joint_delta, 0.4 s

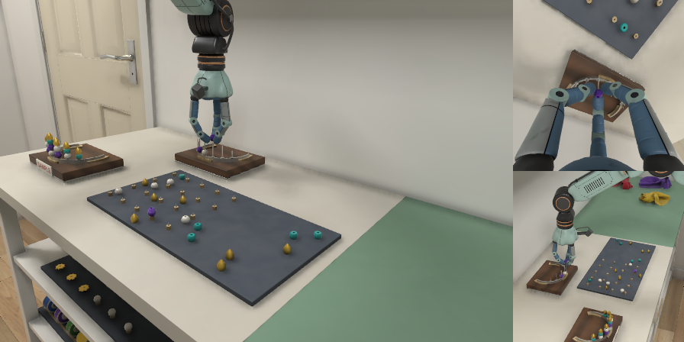R joints -16 53 62 -2 57 -73, 611 178 86, 1 0 -100, 1 100 0, 10, tips 0 -13 147, 11 6 147, -12 6 147. Torso joints 286. Base. Camera 57 -414 303, 72 60 -35, 65 -76 4

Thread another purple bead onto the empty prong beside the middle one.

R501503502500495499490t500503499i495498498m505497497 B500500500
